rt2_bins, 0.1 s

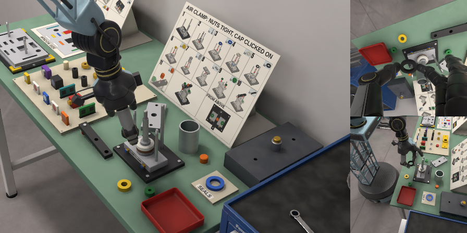R 547 -233 167, 23 -9 -97, 35 94 0, 38, tips 0 -32 176, 30 97 176, 0 30 178, -30 95 176. Base. Camera -7 -1116 981, 50 63 -60, 80 -60 4

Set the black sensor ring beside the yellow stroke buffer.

0 122 124 114 128 128 155 215 128 128 128 128 128 128 128 128 128 128 128 128 128 128 128
